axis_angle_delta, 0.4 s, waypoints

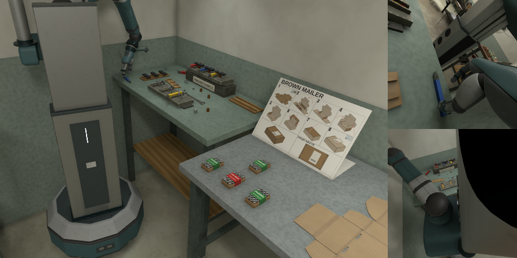R 303 -312 895, 6 12 -99, -74 67 3, 35, tips 15 13 124, 15 81 125, 6 43 74. Base. Camera -1481 73 1536, 78 -38 -50, -41 -91 4

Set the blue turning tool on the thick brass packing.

position: 0.0 0.1 -0.8; rotation: -0.78 -0.32 0.53 0.1; gripper: 2.8; thumb: 0.0 0.5 0.0; index: 0.0 -0.5 0.0; middle: -0.1 0.0 0.0
